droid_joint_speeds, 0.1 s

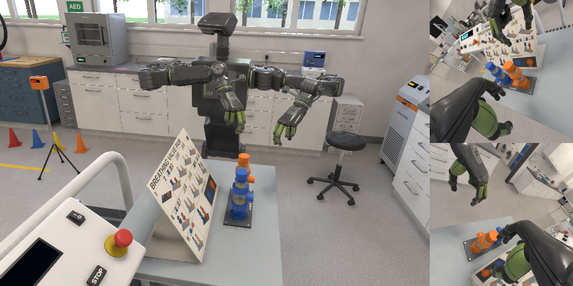R joints 96 9 -81 101 -113 76 -126, 437 121 284, 2 0 -100, 77 64 1, 52, tips 14 13 123, 26 80 127, 5 80 126, -10 41 64, -21 39 57. L joints 79 84 -69 116 98 -63 -9, 420 318 243, -1 1 -100, -76 65 1, 53, tips 13 -13 123, 25 -82 127, 6 -80 126, -10 -41 63, -21 -39 59. Torso joints 459. Base. Camera 1455 216 692, -89 -15 -43, -18 98 3

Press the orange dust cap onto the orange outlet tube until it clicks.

[0.04, 0.08, 0.05, 0.16, 0.05, 0.07, 0.07, 0.46, 0.000, 0.000, 0.000, -0.010, -0.005, -0.009, 0.000, 0.000, 0.000, 0.000, 0.000, 0.000, -0.004, -0.001, 0.013, 0.00, 0.00, 0.00, 0.00, 0.00, 0.00, 0.00, 0.45, 0.000, 0.000, 0.000, 0.000, 0.000, 0.000, 0.000, 0.000, 0.000, 0.000, 0.001, 0.012, 0.000, 0.000, 0.000, 0.000, 0.000, 0.000, 0.00]
